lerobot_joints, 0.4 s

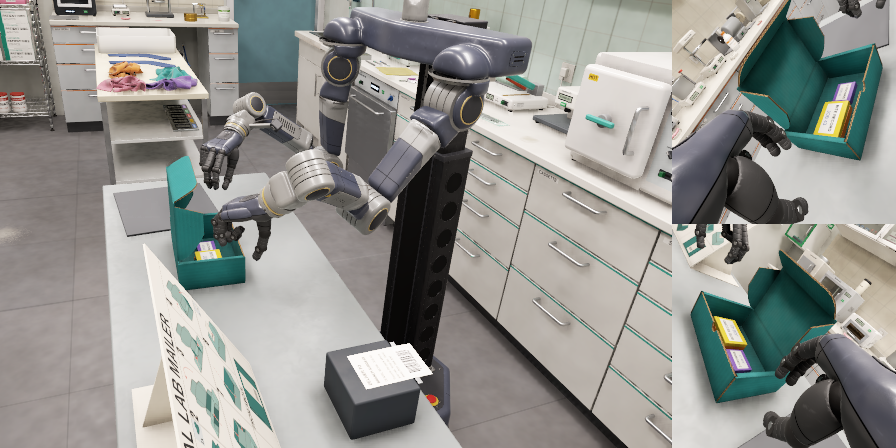R joints 40 9 -29 117 43 -77 -32, 473 -150 973, 30 25 -92, 78 49 39, 38, tips 16 22 124, 23 75 125, 6 75 125, -10 40 66, -21 39 59. L joints -1 50 25 74 28 -108 -68, 580 186 996, 8 -15 -99, -48 86 -17, 55, tips 15 -12 124, 24 -82 125, 6 -82 125, -10 -41 66, -22 -39 60. Torso joints 609. Base. Camera 982 1011 1519, -54 -71 -46, -82 57 7
{"right_j1.pos": 40.3, "right_j2.pos": 9.1, "right_j3.pos": -29.2, "right_j4.pos": 117.4, "right_j5.pos": 42.6, "right_j6.pos": -76.8, "right_j7.pos": -31.7, "right_grip.pos": 40, "right_thumb_x.pos": 15.6, "right_thumb_y.pos": 21.8, "right_thumb_z.pos": 123.8, "right_index_x.pos": 23.3, "right_index_y.pos": 74.8, "right_index_z.pos": 125.2, "right_middle_x.pos": 6.2, "right_middle_y.pos": 74.8, "right_middle_z.pos": 124.6, "right_ring_x.pos": -9.9, "right_ring_y.pos": 40.1, "right_ring_z.pos": 65.7, "right_little_x.pos": -21.3, "right_little_y.pos": 38.9, "right_little_z.pos": 59.2, "left_j1.pos": -0.7, "left_j2.pos": 49.6, "left_j3.pos": 25.5, "left_j4.pos": 73.7, "left_j5.pos": 28.2, "left_j6.pos": -107.9, "left_j7.pos": -67.5, "left_grip.pos": 57, "left_thumb_x.pos": 14.9, "left_thumb_y.pos": -12.0, "left_thumb_z.pos": 124.3, "left_index_x.pos": 24.0, "left_index_y.pos": -81.5, "left_index_z.pos": 125.1, "left_middle_x.pos": 6.3, "left_middle_y.pos": -82.5, "left_middle_z.pos": 124.8, "left_ring_x.pos": -9.7, "left_ring_y.pos": -40.7, "left_ring_z.pos": 65.6, "left_little_x.pos": -21.7, "left_little_y.pos": -38.7, "left_little_z.pos": 60.1, "t1.pos": 609.4, "forward.pos": 0.0, "left.pos": 0.0, "turn_left.pos": 0.0}

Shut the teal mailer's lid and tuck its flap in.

{"right_j1.pos": 44.2, "right_j2.pos": 11.5, "right_j3.pos": -25.5, "right_j4.pos": 106.2, "right_j5.pos": 65.0, "right_j6.pos": -79.5, "right_j7.pos": -52.2, "right_grip.pos": 46, "right_thumb_x.pos": 15.4, "right_thumb_y.pos": 17.2, "right_thumb_z.pos": 124.9, "right_index_x.pos": 23.8, "right_index_y.pos": 76.2, "right_index_z.pos": 125.8, "right_middle_x.pos": 6.2, "right_middle_y.pos": 76.4, "right_middle_z.pos": 125.8, "right_ring_x.pos": -9.9, "right_ring_y.pos": 39.9, "right_ring_z.pos": 66.5, "right_little_x.pos": -21.1, "right_little_y.pos": 39.2, "right_little_z.pos": 60.3, "left_j1.pos": -0.7, "left_j2.pos": 49.6, "left_j3.pos": 25.5, "left_j4.pos": 73.7, "left_j5.pos": 28.2, "left_j6.pos": -107.9, "left_j7.pos": -67.5, "left_grip.pos": 58, "left_thumb_x.pos": 15.0, "left_thumb_y.pos": -12.1, "left_thumb_z.pos": 124.3, "left_index_x.pos": 24.0, "left_index_y.pos": -81.3, "left_index_z.pos": 125.1, "left_middle_x.pos": 6.2, "left_middle_y.pos": -82.7, "left_middle_z.pos": 124.8, "left_ring_x.pos": -9.7, "left_ring_y.pos": -40.7, "left_ring_z.pos": 65.7, "left_little_x.pos": -21.4, "left_little_y.pos": -39.2, "left_little_z.pos": 59.7, "t1.pos": 609.4, "forward.pos": 0.1, "left.pos": 0.0, "turn_left.pos": 0.0}
